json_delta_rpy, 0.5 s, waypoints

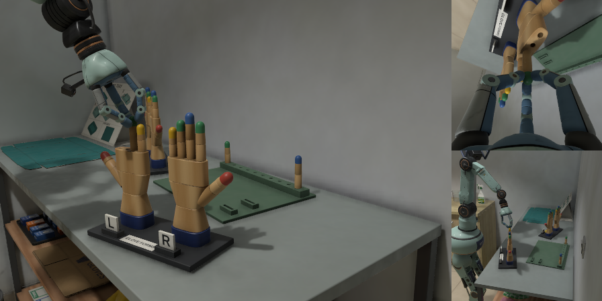R 382 -90 251, 34 -28 -90, 92 32 24, 11, tips 0 -12 145, 12 9 145, -11 7 144. Base. Camera 24 -882 372, 59 78 -22, 79 -61 -3

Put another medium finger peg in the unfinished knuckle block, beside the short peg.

{"arm": {"position": {"x": 1.3, "y": -0.9, "z": -1.5}, "rotation": {"roll": 0.0, "pitch": 0.1, "yaw": -0.1}, "grip": 0.14, "thumb": {"thumb_x": 0.0, "thumb_y": -3.7, "thumb_z": -0.2}, "index": {"index_x": 2.6, "index_y": 2.4, "index_z": 0.0}, "middle": {"middle_x": -3.2, "middle_y": 2.1, "middle_z": 0.2}}, "base": {"forward": -0.2, "left": 0.0, "turn_left": 0.0}}
